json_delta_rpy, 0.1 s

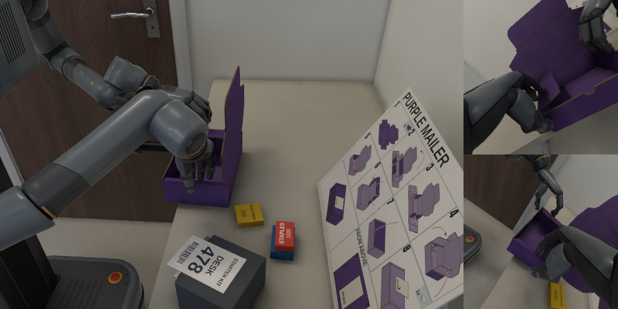R 501 -61 861, 0 -1 -100, 4 100 -1, 28, tips 17 25 124, 26 69 125, 6 69 125, -15 69 121. L 461 159 852, 39 -9 -92, -92 1 -39, 56, tips 17 -8 124, 27 -86 125, 6 -76 123, -16 -85 121. Base. Camera 647 -687 1394, -8 80 -59, 100 8 -2

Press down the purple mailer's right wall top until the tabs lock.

{"right": {"grip": 0.27}, "left": {"grip": 0.63, "middle": {"middle_x": 0.0, "middle_y": -3.0, "middle_z": 1.0}}}
